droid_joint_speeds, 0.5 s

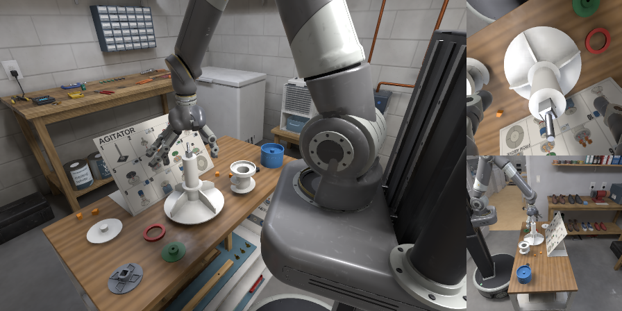R joints 18 20 -6 120 -5 46 -81, 482 -169 220, 3 3 -100, 76 65 4, 136, tips 0 -81 177, 30 120 161, 0 78 178, -30 125 157. Torso joints 797. Base. Camera 104 422 605, 31 -81 -49, -94 -35 -1

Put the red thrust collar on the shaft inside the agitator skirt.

[-0.19, -0.17, -0.02, 0.26, -0.04, -0.22, 0.37, 0.34, 0.000, 0.022, -0.001, 0.000, 0.000, 0.000, 0.000, -0.041, 0.000, 0.000, 0.000, 0.000, 0.000, 0.000, 0.000, 0.000]
